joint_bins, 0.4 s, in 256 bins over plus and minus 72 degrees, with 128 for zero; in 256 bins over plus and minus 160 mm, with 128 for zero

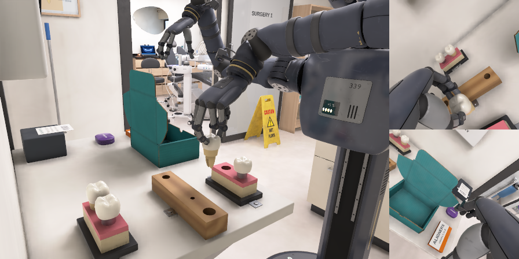R joints -58 84 113 108 96 -106 13, 338 -492 303, 0 0 -100, 100 0 0, 96, tips 15 -12 123, 21 106 124, 4 106 125, -13 107 122, -28 104 102. L joints 116 5 -102 94 77 -76 89, 526 -88 151, 0 0 -100, -100 6 0, 28, tips 15 -24 124, 24 -67 125, 6 -67 125, -10 -42 56, -22 -41 51. Torso joints 602. Camera 912 347 346, -59 -75 -30, -79 61 2

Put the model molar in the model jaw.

128 129 128 127 128 128 128 255 128 128 128 128 128 128 128 128 128 128 128 128 128 128 128 131 125 131 143 129 122 146 36 128 128 128 128 128 128 128 128 128 128 128 128 128 128 128 127
